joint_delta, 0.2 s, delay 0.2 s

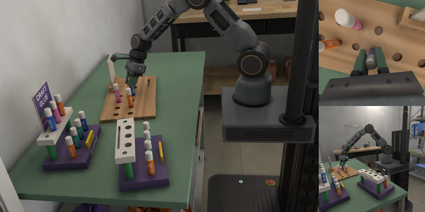R joints 16 34 98 31 36 -72, 582 -93 79, 34 22 -92, 54 -84 0, 20. Torso joints 465. Base. Camera 197 1151 678, 18 -85 -49, -98 -15 -10

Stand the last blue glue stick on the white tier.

R500486497488515514496 B500500500
